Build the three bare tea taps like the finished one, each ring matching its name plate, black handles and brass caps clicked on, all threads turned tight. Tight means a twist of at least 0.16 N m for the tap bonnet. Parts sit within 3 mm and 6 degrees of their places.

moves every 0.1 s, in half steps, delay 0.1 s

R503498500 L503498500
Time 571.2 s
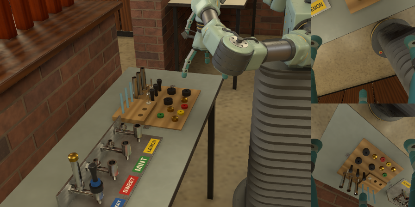C530 R541638639500600500480500402142t500418647i571541647m429541647e575596699 L533645554500600500520500598142t500582647i571459647m429459647e544602487

R503492500 L503492500
R503480500e499484499 L503480500e499484501
R503462500e499466499 L503460500e497466503
R503442500e499448499 L501442501e497446503
R503430500e500436497 L504430501e499436504
R504436501e500440497 L504436501e499440504
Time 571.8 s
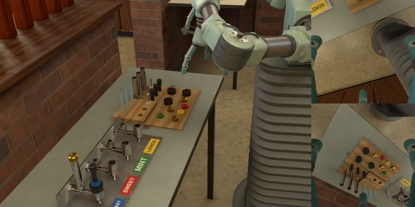C530 R541633639500600500480500402142t500418647i571541647m429541647e575591699 L532640554500600500520500598142t500582647i571459647m429459647e544598487

R504442501e499446499 L503442500e499446504
R503448500e499450499 L501446501e497450503
R501448501e497452500 L501448501e497450503
R501454501e497454500 L501452501e497452503
R503464500e496464502 L503464500e497462500
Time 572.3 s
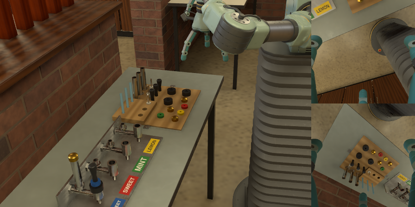C530 R541620639500600500480500402142t500418647i571541647m429541647e575579698 L532627554500600500520500598142t500582647i571459647m429459647e544585487

hold
hold
hold
hold
hold
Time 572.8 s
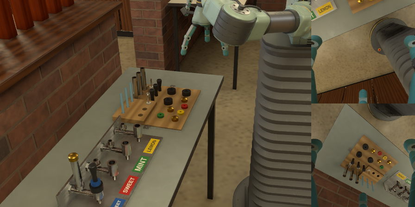C530 R541616639500600500480500402142t500418647i571541647m429541647e574574699 L532623554500600500520500598142t500582647i571459647m429459647e544580487

hold
B501501502
B504506508
B510515519
R498498496 B516525531
